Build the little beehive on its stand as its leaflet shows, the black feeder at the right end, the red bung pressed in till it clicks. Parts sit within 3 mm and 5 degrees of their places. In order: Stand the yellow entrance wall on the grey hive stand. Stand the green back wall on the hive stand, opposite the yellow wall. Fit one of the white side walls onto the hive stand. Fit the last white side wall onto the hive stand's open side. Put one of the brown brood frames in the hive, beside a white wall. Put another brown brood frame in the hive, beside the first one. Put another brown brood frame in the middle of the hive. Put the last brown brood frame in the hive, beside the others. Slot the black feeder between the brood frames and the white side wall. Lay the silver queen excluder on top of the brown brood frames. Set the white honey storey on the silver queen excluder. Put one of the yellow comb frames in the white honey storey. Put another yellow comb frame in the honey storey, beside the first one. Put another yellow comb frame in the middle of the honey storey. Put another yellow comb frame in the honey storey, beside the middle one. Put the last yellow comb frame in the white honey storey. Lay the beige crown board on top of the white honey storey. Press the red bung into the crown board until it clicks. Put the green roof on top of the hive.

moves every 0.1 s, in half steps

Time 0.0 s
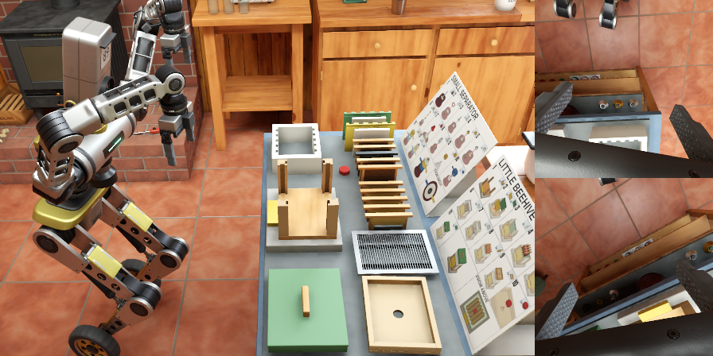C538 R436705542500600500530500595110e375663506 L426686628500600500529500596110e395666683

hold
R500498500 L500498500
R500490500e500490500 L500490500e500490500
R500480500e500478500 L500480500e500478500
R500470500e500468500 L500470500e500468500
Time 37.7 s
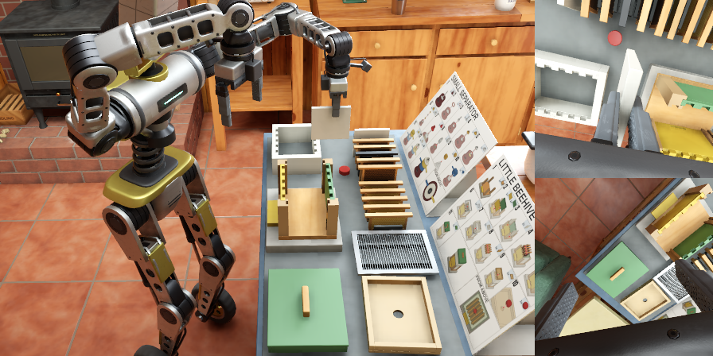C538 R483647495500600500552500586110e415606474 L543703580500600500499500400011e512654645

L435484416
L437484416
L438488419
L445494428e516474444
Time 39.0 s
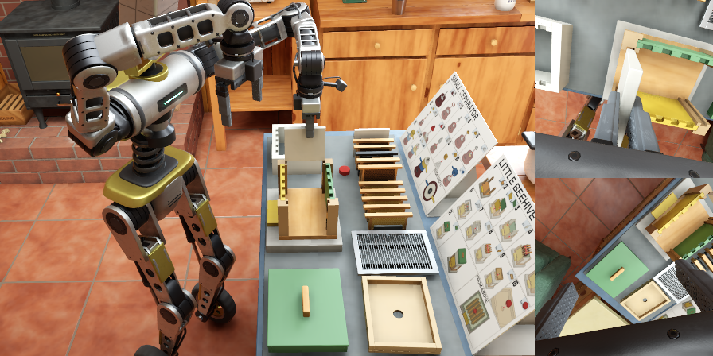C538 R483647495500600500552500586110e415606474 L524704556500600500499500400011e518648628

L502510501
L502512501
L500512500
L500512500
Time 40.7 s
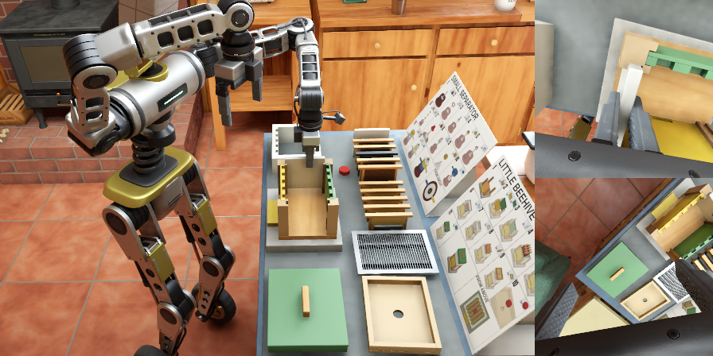C538 R483647495500600500552500586110e415606474 L524730556500600500499500400011e521659626

L500522500
L500508500
hold
hold
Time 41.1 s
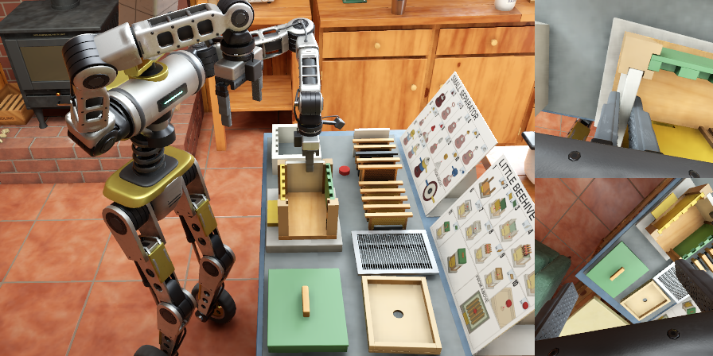C538 R483647495500600500552500586110e415606474 L524733556500600500499500400011e521659626

L500502500500500500519
hold
hold
L500500500
L500490500
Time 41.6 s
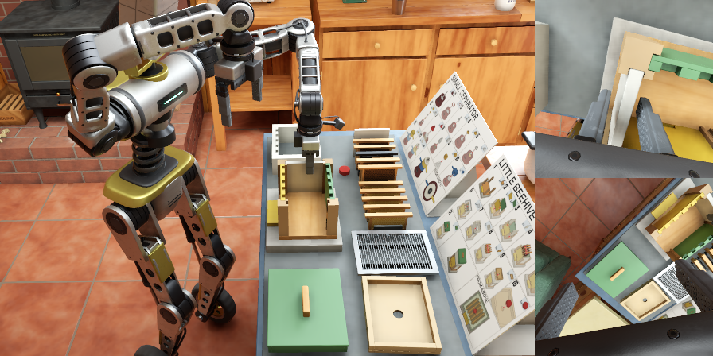C538 R483647495500600500552500586110e415606474 L524733556500600500499500400030e521659626

L500472500
L503450503
L509434510
L527446528500500500497
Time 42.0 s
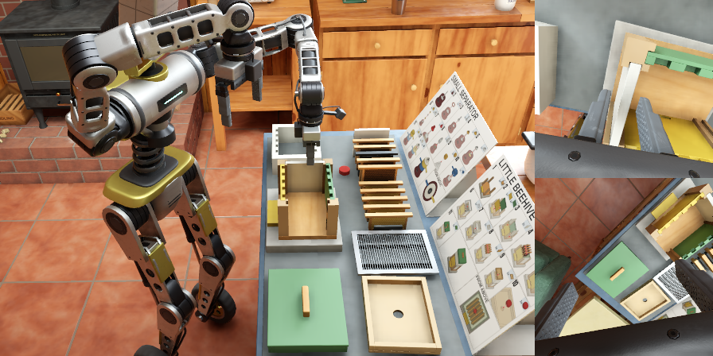C538 R483647495500600500552500586110e415606474 L525724557500600500499500400030e520656628

L552482553
L568510568
L574518573
L574518573
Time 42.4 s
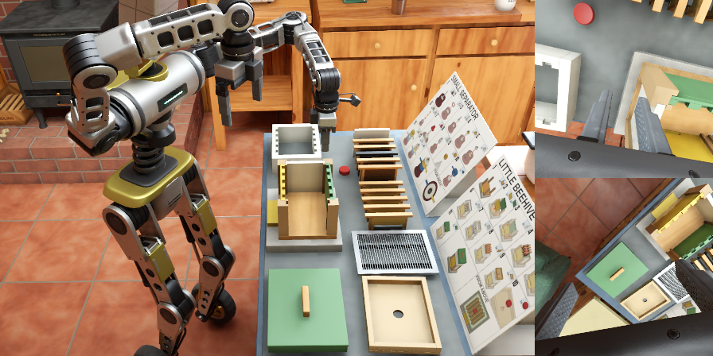C538 R483647495500600500552500586110e415606474 L536722568500600500499500400027e516658638

L573518575e482506534
L573518575
L572518572
L572518572
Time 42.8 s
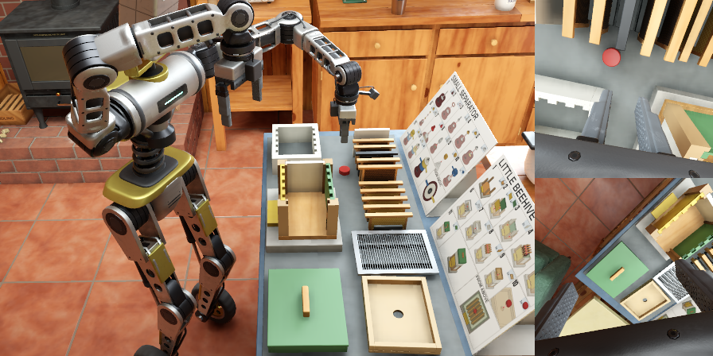C538 R483647495500600500552500586110e415606475 L554727586500600500499499400027e513660644

L572518572
L572518572
L574518573
L571516570
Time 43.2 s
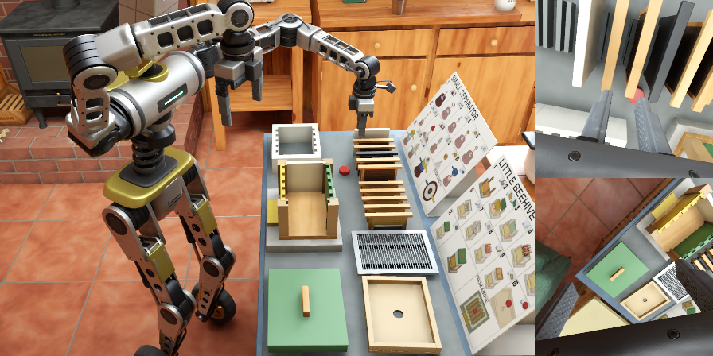C538 R483647495500600500552500586110e415606475 L570731602499600500499500400027e513663644

L566516565
L554512554
L539508537
L524504520
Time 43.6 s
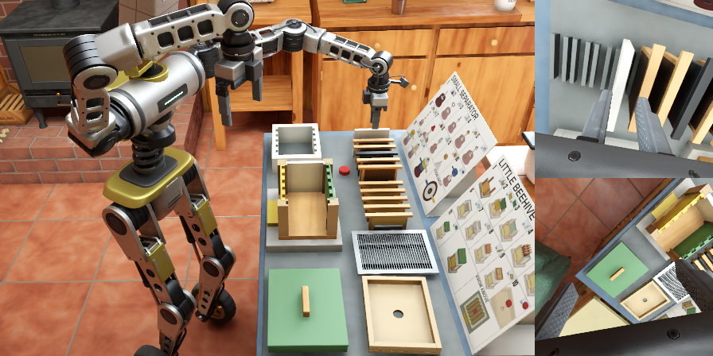C538 R483647495500600500552500586110e415606475 L582733613499600499499499400027e516665640

L510502508
hold
hold
L500500500
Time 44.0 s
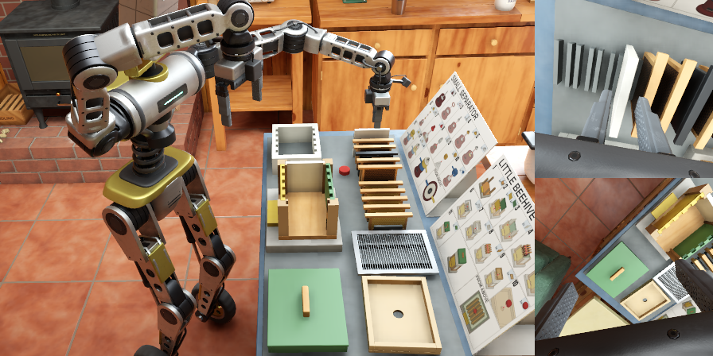C538 R483647495500600500552500586110e415606475 L583734615500600500499500400027e516666639

L500508500
L501524498
L501536498e503508493
L500540500e503508493
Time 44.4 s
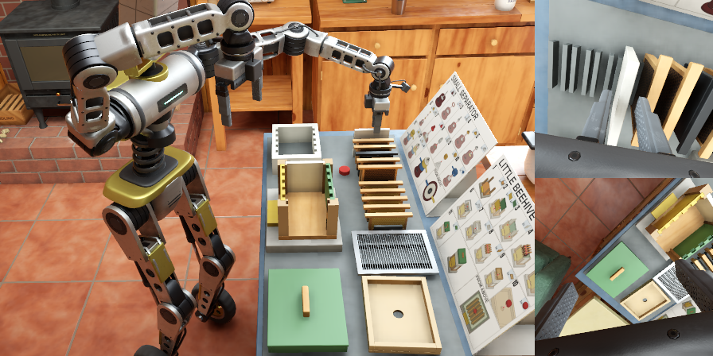C538 R483647495500600500552500586110e415606475 L583738614500600500499500400027e517667638

L500536500
L500528500
L500516500
L500506500
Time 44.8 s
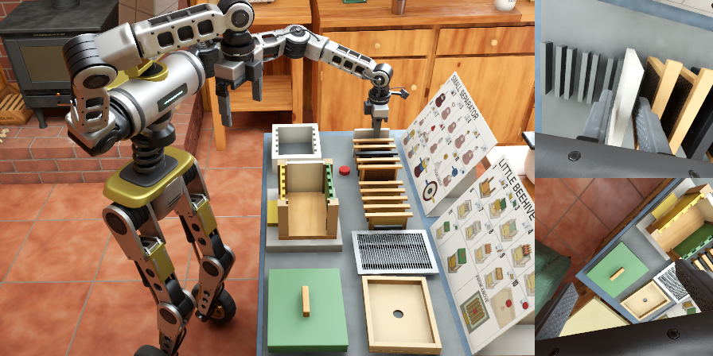C538 R483647495500600500552500586110e415606474 L583744614500600500499500400027e517669637

hold
L501498498500500500473
hold
L500500500
hold
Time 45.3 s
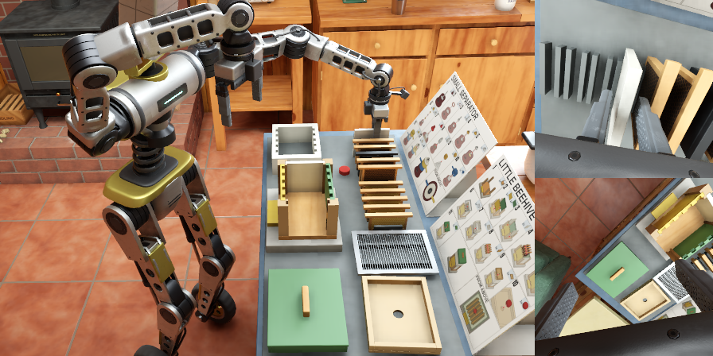C538 R483647495500600500552500586110e415606474 L583744614500600500499500400027e517669637

hold
hold
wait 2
L500496500
L500480500
